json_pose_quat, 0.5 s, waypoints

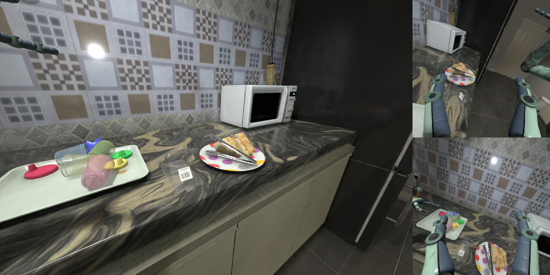R 328 8 503, 53 84 -8, 81 -47 35, 83, tips 0 -49 96, 0 49 97. L 269 291 325, 72 -69 -7, -65 -70 30, 83, tips 0 50 96, 0 -49 97. Camera 121 25 254, 91 24 -33, 25 -97 0
{"right": {"position": [0.328, 0.008, 0.503], "rotation": [0.216, -0.571, -0.465, -0.642], "gripper": 0.083, "thumb": [0.000, -0.049, 0.096], "index": [0.000, 0.049, 0.097]}, "left": {"position": [0.269, 0.291, 0.325], "rotation": [0.348, 0.712, -0.167, 0.587], "gripper": 0.083, "thumb": [0.000, 0.050, 0.096], "index": [0.000, -0.049, 0.097]}}

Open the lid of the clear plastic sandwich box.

{"right": {"position": [0.351, 0.057, 0.312], "rotation": [0.200, -0.722, -0.386, -0.538]}, "left": {"position": [0.270, 0.291, 0.325], "rotation": [0.347, 0.712, -0.167, 0.587]}}
